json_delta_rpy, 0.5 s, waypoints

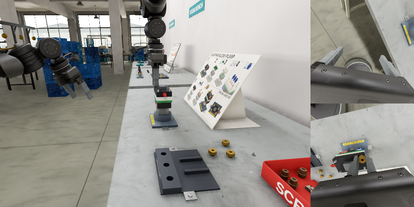R 617 -87 155, 0 0 -100, 73 68 0, 21. L 427 158 111, 40 -12 -91, -3 -99 11, 110. Base. Camera -7 -512 298, 79 54 -29, 56 -83 -2

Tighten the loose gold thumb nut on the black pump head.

{"right": {"position": {"x": 0.6, "y": -0.9, "z": 0.9}, "rotation": {"roll": 0.0, "pitch": 0.0, "yaw": -70.3}, "grip": 0.00}, "left": {"position": {"x": -0.1, "y": -0.4, "z": -0.1}}, "base": {"forward": -0.2, "left": 0.0, "turn_left": 0.0}}
